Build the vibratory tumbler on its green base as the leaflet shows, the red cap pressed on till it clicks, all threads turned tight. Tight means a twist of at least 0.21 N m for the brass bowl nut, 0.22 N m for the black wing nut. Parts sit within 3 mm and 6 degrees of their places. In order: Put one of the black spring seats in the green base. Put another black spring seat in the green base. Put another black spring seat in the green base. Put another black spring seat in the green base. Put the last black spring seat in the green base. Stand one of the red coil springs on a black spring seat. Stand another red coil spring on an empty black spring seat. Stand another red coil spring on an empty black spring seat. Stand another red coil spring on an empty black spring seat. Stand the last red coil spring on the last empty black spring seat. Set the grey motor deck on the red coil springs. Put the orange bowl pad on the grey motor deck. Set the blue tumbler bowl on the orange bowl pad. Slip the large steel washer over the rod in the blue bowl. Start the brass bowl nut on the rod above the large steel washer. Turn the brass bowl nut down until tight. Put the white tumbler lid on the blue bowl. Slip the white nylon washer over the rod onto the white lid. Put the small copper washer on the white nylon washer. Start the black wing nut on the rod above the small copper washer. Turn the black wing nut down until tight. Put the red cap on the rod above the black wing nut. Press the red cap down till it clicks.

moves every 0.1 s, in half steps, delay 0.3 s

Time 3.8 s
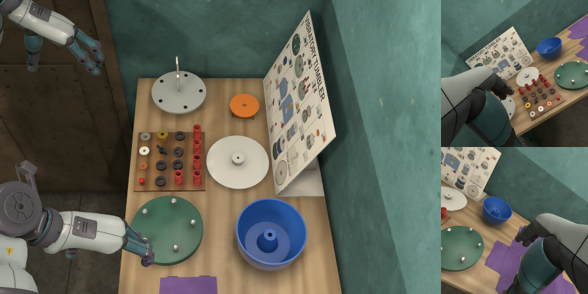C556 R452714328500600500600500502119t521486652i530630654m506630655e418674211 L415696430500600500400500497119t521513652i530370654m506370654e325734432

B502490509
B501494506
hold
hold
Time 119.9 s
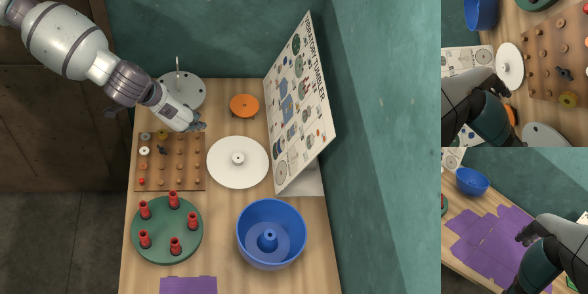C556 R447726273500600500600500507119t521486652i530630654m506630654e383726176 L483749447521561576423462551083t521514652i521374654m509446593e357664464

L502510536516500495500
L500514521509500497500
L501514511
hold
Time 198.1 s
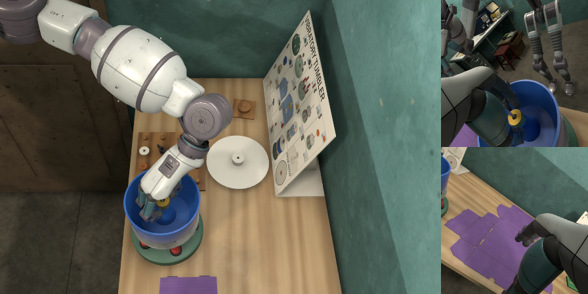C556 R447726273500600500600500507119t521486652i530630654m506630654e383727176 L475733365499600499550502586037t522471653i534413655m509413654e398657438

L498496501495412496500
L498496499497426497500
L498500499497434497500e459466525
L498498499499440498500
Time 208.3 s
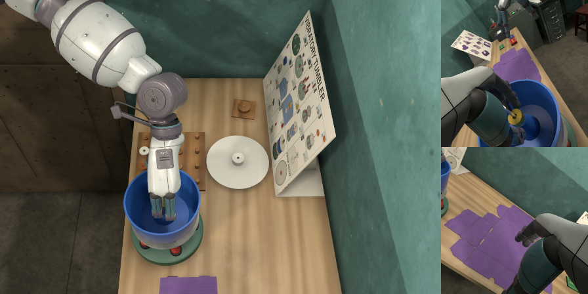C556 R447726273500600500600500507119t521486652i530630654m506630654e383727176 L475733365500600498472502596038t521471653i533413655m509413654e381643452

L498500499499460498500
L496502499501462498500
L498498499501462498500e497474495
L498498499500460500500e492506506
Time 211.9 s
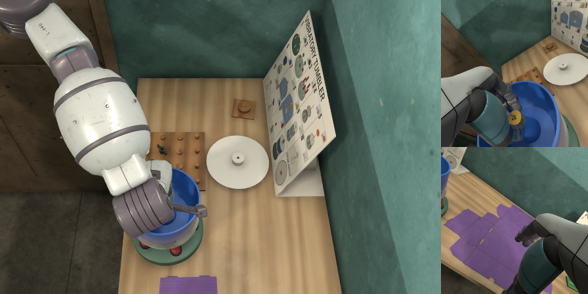C556 R447726273500600500600500507119t521486652i530630654m506630654e383727176 L474733364500600504507504400022t522464653i533422654m509422654e412640420

L497500503500610500500e430472577
L497500503498612499500
L499500504498612499500e408490589
L499500504496610499500e406494582
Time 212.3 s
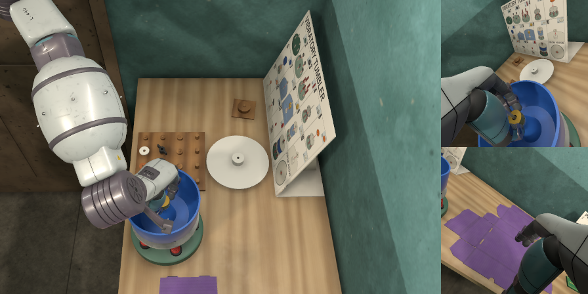C556 R447726273500600500600500507119t521486652i530630654m506630654e383727176 L474733365500600505446504416021t522464653i534422654m509423654e402634432

L499500504496604499500
L499502504496598499500e424494556
L499502502496582499500
L499502502496562501500
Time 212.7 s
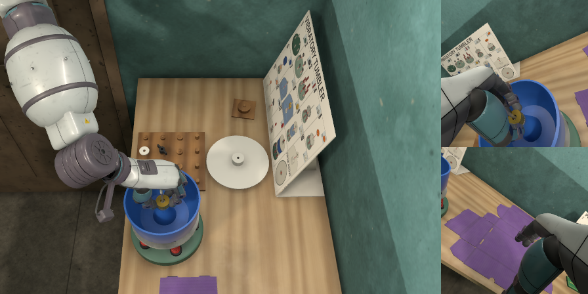C556 R447725273500600500600500507119t521486652i530630654m506630654e383727176 L474733365503600504402504481021t522464653i534422655m508423654e385633447

L499502502496550501500e487472502
L499502502498548501500
L499502502498546501500
L501500502498542501500e509476486
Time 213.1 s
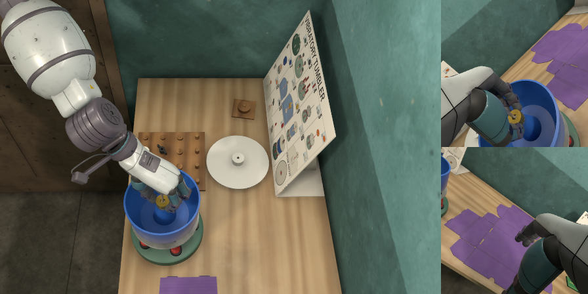C556 R447726273500600500600500507119t521486652i530630654m506630654e383727176 L474733365504600501406504535021t522463653i534421655m508423654e378628451

L502500501500536500500e501508502
L502500501500534500500e496538513
L502500501500534500500e489562524
L502500501498534501500
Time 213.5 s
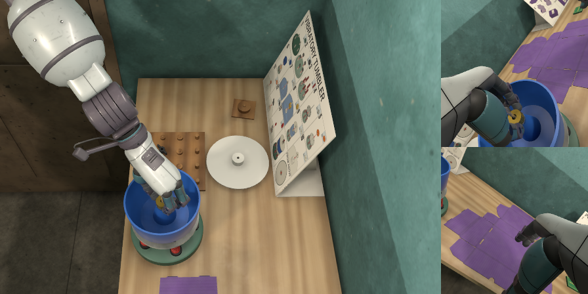C556 R447726272500600500600500507119t521486652i530630654m506630654e383727176 L474733365504600499422504563021t522463653i534421655m508422654e379624449

L502500499498534501500e492572519
L502500499500542500500
L502500501500554500500
L502500499499562502500
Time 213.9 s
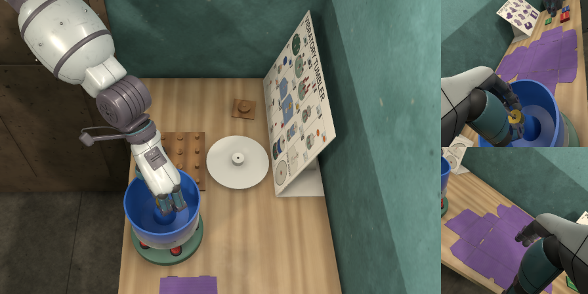C556 R447726273500600500600500507119t521486652i530630654m506630654e383727176 L475733365504600498440504580021t522463653i534421655m508423654e377637453

L502500499499568502500e541542475
L502500499499584502500e561532458
L503500497499600502500
L503502497501608502500t500486496i498510497e590520423
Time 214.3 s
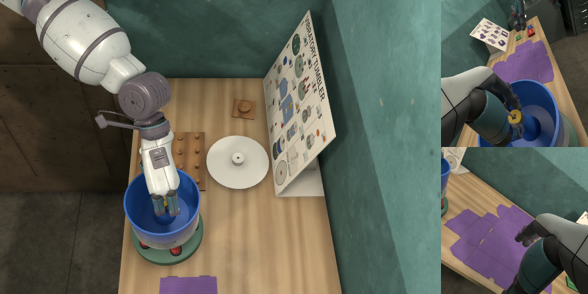C556 R447726273500600500600500507119t521486652i530630654m506630654e383727176 L475733365503600497476503597021t522463653i534421655m508423654e382648451

L503500497502610501500e591506413
L501500496504612501500
L501500496504612501500e584494404
L501500496506612502500e572476407
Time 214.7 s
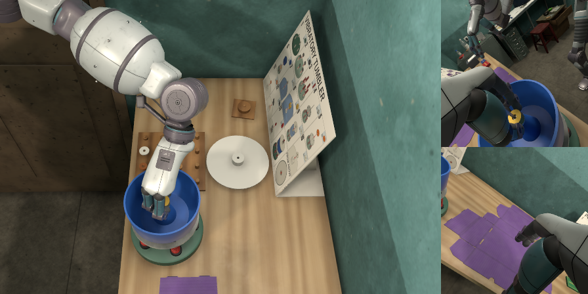C556 R447726273500600500600500507119t521486652i530630654m506630654e384727176 L475733365501600495547504588021t522463653i534421655m508422654e399653437

L499500496506608502500e559472418
L499500496506594502500
L499500498504572501500e527486458
L499500498504542499500
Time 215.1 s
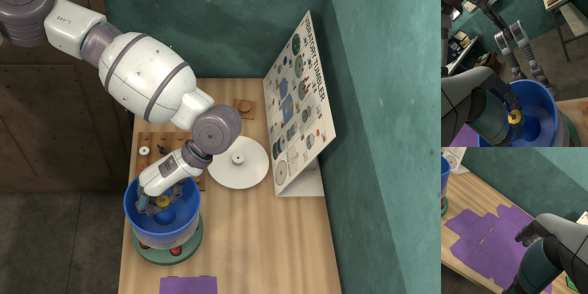C556 R447726273500600500600500507119t521486652i530630654m506630654e383726176 L475733364498600496597503526021t521464653i534422654m508423654e413650420

hold
hold
L500500500502500501500
hold
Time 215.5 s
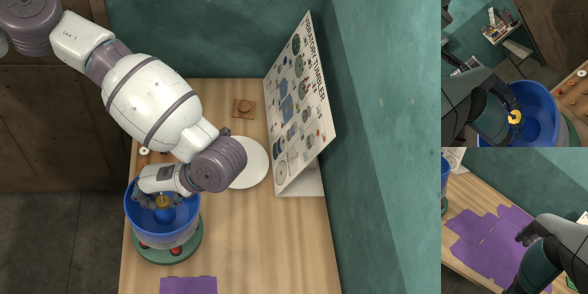C556 R447726273500600500600500507119t521486652i530630654m506630654e384727176 L474733364497600499598503483021t521464653i534422654m508423654e416648415

Lt500487497i499508498m501504498
Lt500493499i499504499m500502499
Lt500499500i500501500m500501500
Lt500501500i500499500m499500500
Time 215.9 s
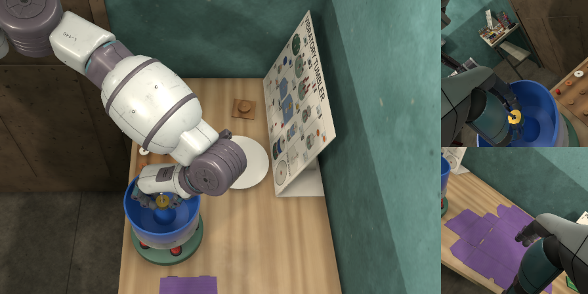C556 R447726273500600500600500507119t521486652i530630654m506630654e384727176 L474733364497600500598503482021t521464653i534422654m508423654e416648415

Lm500499500
Li500499500
Lt500501500i499499500m500498500
Lt500504500i499495500m500495500
Lt500507500i499492500m500491500
Lt500505500
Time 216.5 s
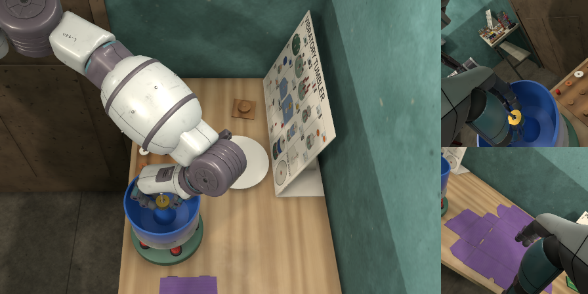C556 R447726273500600500600500507119t521486652i530630654m506630654e383727176 L474733364497600500598503482025t521466653i534420655m508421654e416648415

Lt500502500i500497500m501497501
hold
hold
L500500500500488500500
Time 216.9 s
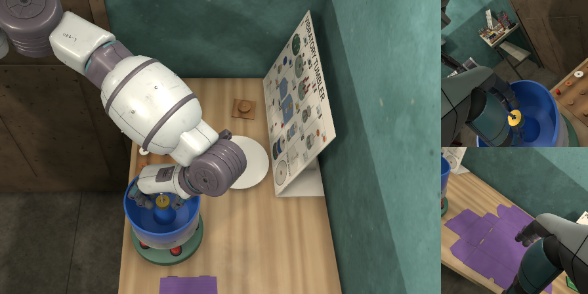C556 R447726273500600500600500507119t521486652i530630654m506630654e384727176 L474733364497600500598503482039t521472653i533412655m509413655e416648415

L500500500500462500500
L502500501500434500500e480512530
L501500502498408499500e468510551
L501500504498394499500
L498500506498388499500e437510583
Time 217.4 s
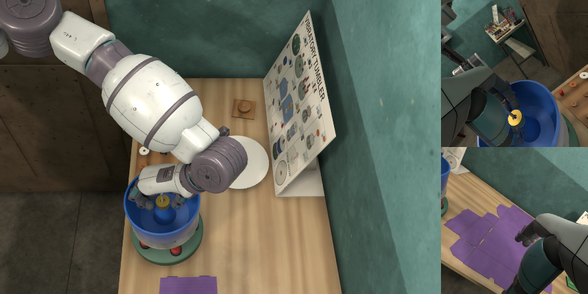C556 R447726273500600500600500507119t521486652i530630654m506630654e383727176 L474733364497600500600503501038t521471653i533413655m509414655e415650417

L499496504496388499500e424498590
L499496502496388499500
L497504503496388499500e407494591
L499498504497390497500
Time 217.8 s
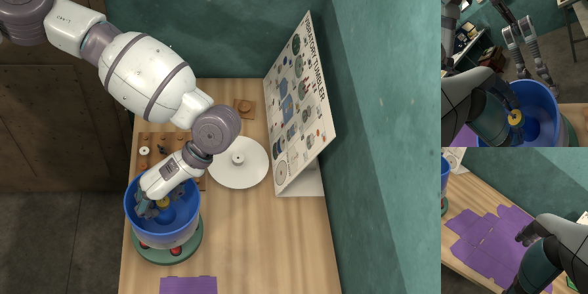C556 R447725273500600500600500507119t521486652i530630654m506630654e383726176 L475733364498600499571502570038t521471653i533413655m509414655e403650433

L497496503497400497500e412472569
L496498501495416496500
L498498499497428495500e448460532
L498500499499434498500
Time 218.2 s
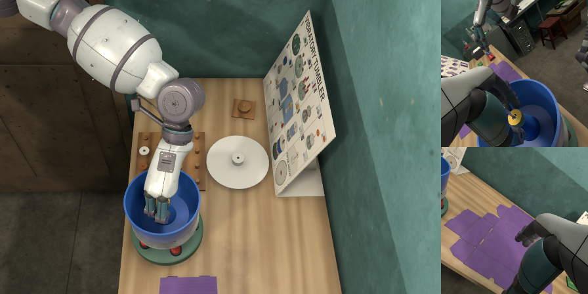C556 R447726273500600500600500507119t521486652i530630654m506630654e383727176 L475734365500600498499502600038t521471653i533413655m509414655e386647449

L500496500499444498500
L498500499499456498500e487446500
L498500499499462498500
L498500501501464498500e499448489
